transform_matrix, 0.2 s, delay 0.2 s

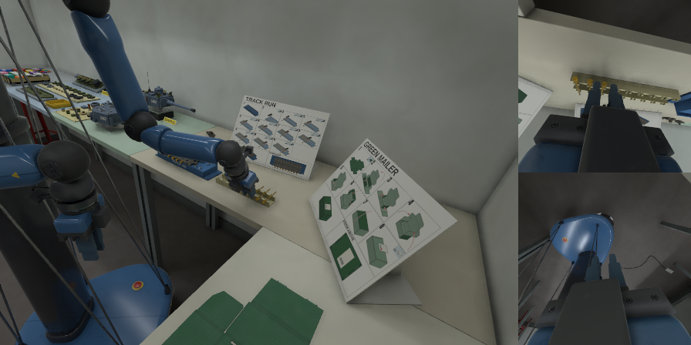R 183 -219 88, 0 0 -100, 0 -100 0, 18. L 552 81 49, 34 41 -85, -77 64 0, 18. Base. Camera 468 -653 547, 13 86 -49, 99 -10 9
right matrix: 1.000 -0.001 0.000 0.183 -0.001 -1.000 -0.002 -0.219 0.000 0.002 -1.000 0.088; gripper: 0.018
left matrix: -0.541 -0.769 0.340 0.552 -0.653 0.639 0.407 0.081 -0.530 -0.001 -0.848 0.049; gripper: 0.018
base: 0.000 0.000 0.000

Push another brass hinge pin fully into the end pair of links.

left matrix: -0.547 -0.764 0.343 0.552 -0.648 0.646 0.404 0.082 -0.530 -0.002 -0.848 0.029
